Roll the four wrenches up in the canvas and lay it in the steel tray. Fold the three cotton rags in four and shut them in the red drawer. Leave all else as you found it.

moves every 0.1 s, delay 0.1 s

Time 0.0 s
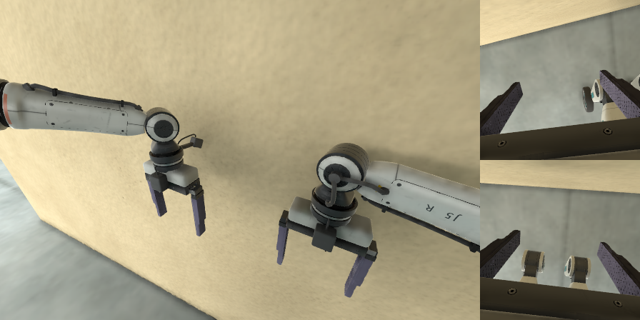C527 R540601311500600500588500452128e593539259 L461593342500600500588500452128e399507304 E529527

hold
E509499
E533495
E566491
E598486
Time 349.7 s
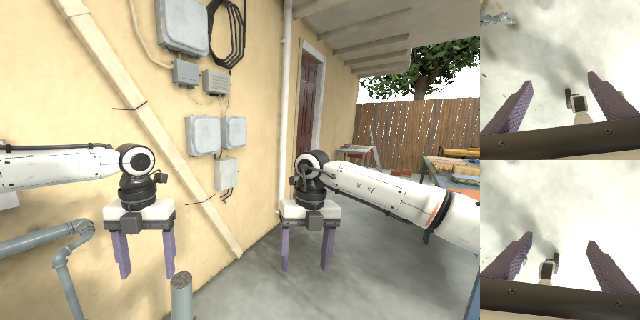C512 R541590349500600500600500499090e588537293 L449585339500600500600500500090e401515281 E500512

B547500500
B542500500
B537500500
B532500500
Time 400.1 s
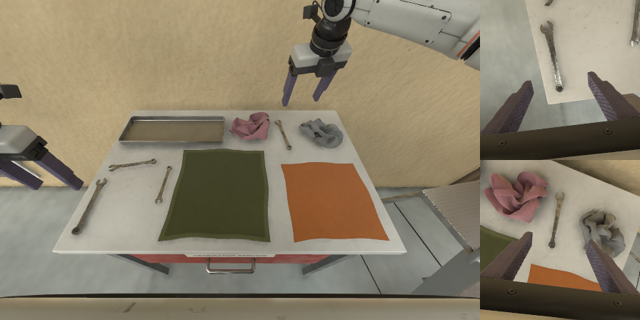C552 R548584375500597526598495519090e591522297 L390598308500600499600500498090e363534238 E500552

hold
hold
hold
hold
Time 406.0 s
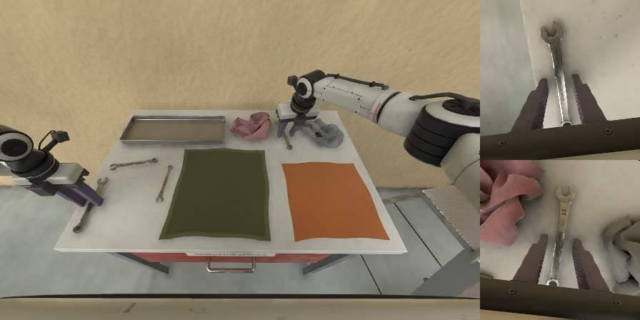C551 R547631386496596527599500515041e579547301 L387631313500600500600500502039e365539245 E500552

hold
hold
R500500500500500500492 L500500500500500500492
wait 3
L500500500500500500492
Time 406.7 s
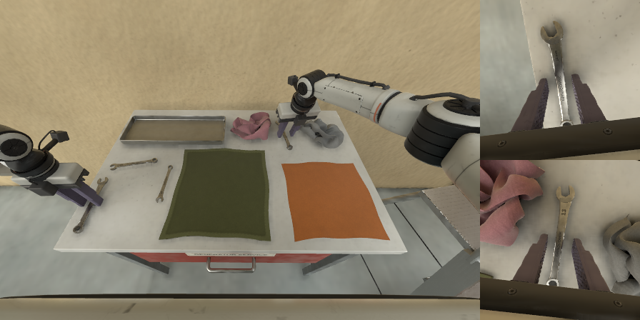C551 R547630386496596527599500515041e579547301 L387631313500600500600500503031e364539245 E500552

R500500500500500500492
L500500500500500500492
R500500500500500500492
L500500500500500500493
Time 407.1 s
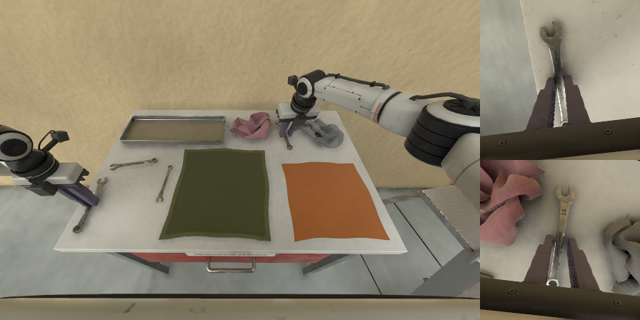C551 R547630386496596527599500515017e579547301 L387631313500600500600500503015e364539245 E500552

R500500500500500500493
L500500500500500500494
R500500500500500500495
hold
R500500500500500500495
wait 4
R500491500 L500492500
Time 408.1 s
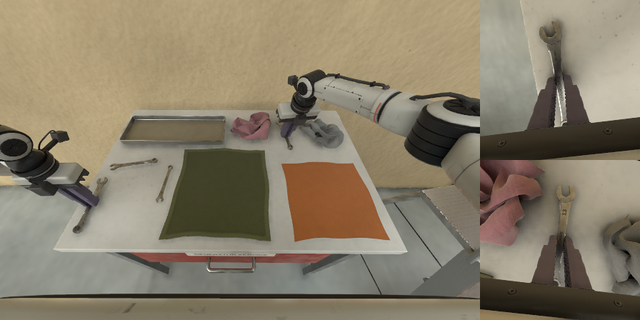C551 R547630386496596527599500515013e579547301 L387631313500600500600500502014e364539245 E500552

R500481500 L501483501500501500500
R500471499 L502475501500502500500
R500469497500499500500 L504472501500503500500
R501473497500497500500e510483499 L506476503500506500500
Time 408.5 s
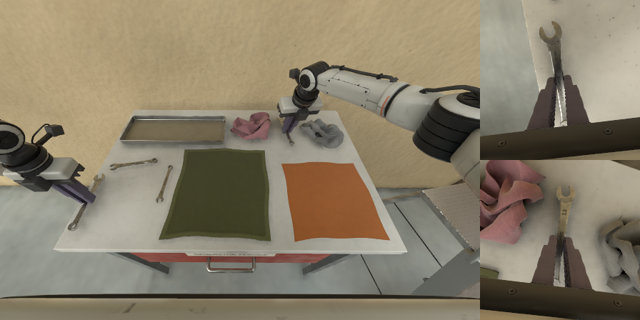C551 R547621385496596527599500515013e583542300 L387623313500600500600500500014e364537244 E500552

R501481496500495500500 L509483504499510500500
R501486495500493500500 L514487506499513500500
R500488493500491500500 L519489508500515500500e503497514
R501489491500491500500 L523491510500516500500
